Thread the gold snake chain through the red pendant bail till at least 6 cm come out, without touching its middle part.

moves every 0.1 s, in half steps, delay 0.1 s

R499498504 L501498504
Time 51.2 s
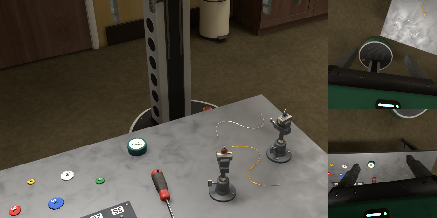C536 R473632546500600500585500552110e384571573 L583631547501600500414500449110e643580618

R499498502
R500500498500500498500
R499504488501500496500
R499510478502502491500
R499516469504502489500
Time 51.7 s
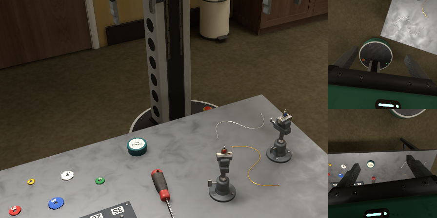C536 R473633543502600501585498552110e384573573 L583631547501600500414501449110e643580618

R499522461503500487500
R501530452503500485500e494562493
R505540450504498483500e499578488
R510550444506496482500e504590483
R517560443506494482500e513600476
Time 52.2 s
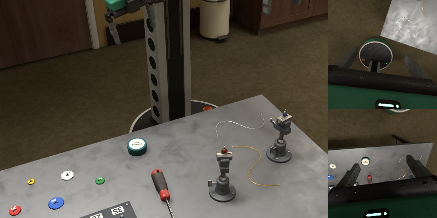C536 R474641530516598505584483552110e383588571 L583631547501600500414501449110e643580618

R527574442504490483500e528604469
R544582442504484483500e542608459
R559586445503480485500e556598452
R575590452501478487500e570592447
R588592457500472490500e585584441
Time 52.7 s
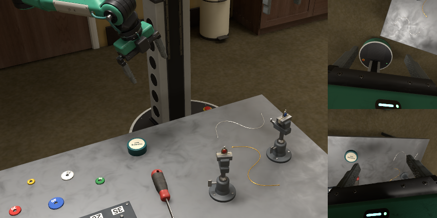C536 R485662514530594514573467561110e391613563 L583631547501600500414501449110e643580618

R600588462499468494500e598570436
R610582468495464497500e608552434
R613572473490462500500e612536435
R613560475486460503500e617522438
R609550474485460508500e622508441
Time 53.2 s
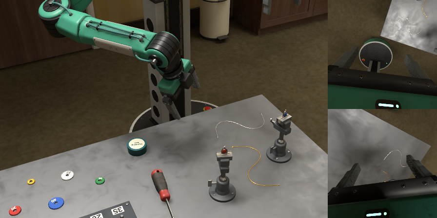C536 R512685504528594521548467581110e417629546 L583631547501600500414501449110e643580618

R603538474482460510500e621496447
R593526474480460511500e615486455
R580514473480464513500e606478463
R571504471480466513500e601470468
R559496472480470513500e589466475
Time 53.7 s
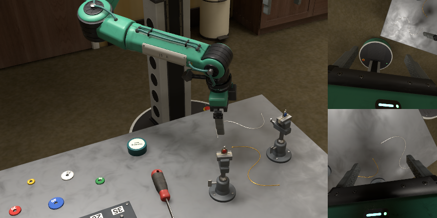C536 R538694497512598514518484597110e447628533 L583631547501600500414501449110e643580618

R547492473480474513500e576468482
R537490475484480510500e563474487
R528488479487484507500e550482492
R520488487491490506500e538486495
R511492495495494503500e526488496
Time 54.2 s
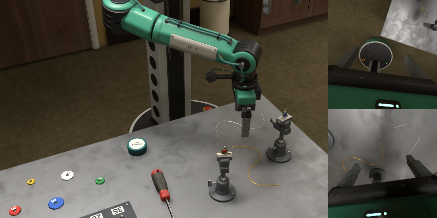C536 R548692490501600502499498600110e464620529 L583631547501600500414501449110e643580618

Re512498499
hold
hold
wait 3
R501496504
R499494506
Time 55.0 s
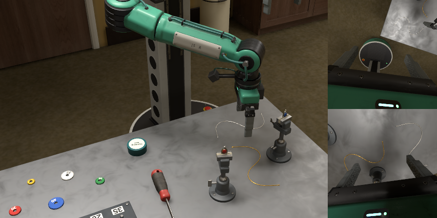C536 R549692489500600500497500600110e467619528 L583631547501600500414501449110e643580618

hold
hold
R500500502500500500485
R500512502
R500526502498500500460
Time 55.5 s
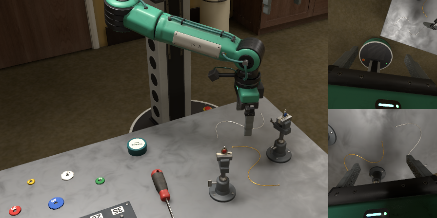C536 R549692490500600500497500600109e466618528 L583631547501600500414501449110e643580618

R500542502498500500467
R500554502500500500460
R501560504500500500469
R500558502498500500477
R499546502
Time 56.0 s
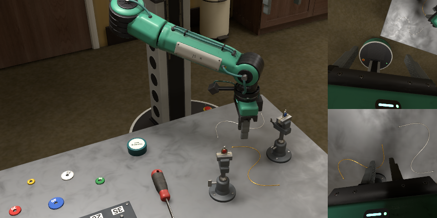C536 R549704489500600500497500600031e469625530 L583631547501600500414501449110e643580618

R499528502
R499512502
hold
R500498502
hold
